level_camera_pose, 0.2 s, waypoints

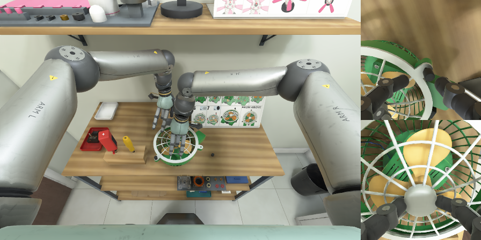R -20 573 359, -15 99 -4, 0 -4 -100, 32, tips 0 -26 144, 23 78 145, 0 24 145, -23 78 145. L -60 556 477, 6 99 -13, 47 9 88, 30, tips 0 26 145, 23 -103 129, 0 -22 147, -23 -100 132. Base. Head 0 50. Camera 695, 0 77 64, 100 0 0
R495643340485599496500496400032t500500500i500500500m500500500r500500500 L485639369506599487547509588030t500500500i500500500m500500500r500500500 B500500500 E500500

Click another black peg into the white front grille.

R495645340485599496500496400017t500531487m500453474r500501499 L486640370506599486546509588029t500498500r500496497
